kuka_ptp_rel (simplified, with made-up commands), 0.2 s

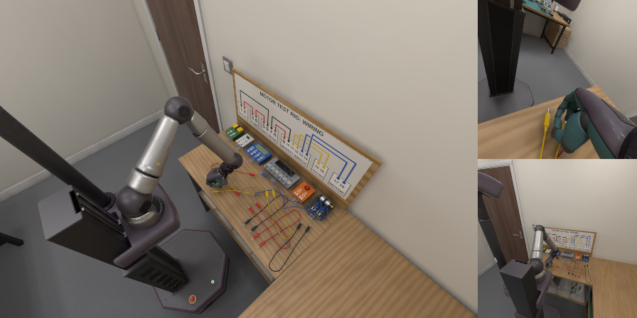R joints -20 62 -27 102 -130 -68 11, 376 47 854, -10 -9 -99, -65 76 0, 0, tips 17 39 106, 19 51 107, 7 44 67, -10 41 59, -21 40 54. Torso joints 778. Base. Camera 174 -523 1862, 33 50 -80, 78 -62 -7

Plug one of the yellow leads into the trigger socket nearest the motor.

PTP_REL {A1 0.23, A2 0.05, A3 -0.02, A4 -0.09, A5 0.25, A6 -0.29, A7 0.41}
GRIP(0.2)
SET_thumb({thumb_x -0.1, thumb_y -1.3, thumb_z 0.0})
SET_index({index_x 0.0, index_y 1.9, index_z 0.0})
SET_middle({middle_x 0.0, middle_y 0.0, middle_z 1.4})
SET_little({little_x -0.9, little_y 0.0, little_z 1.1})
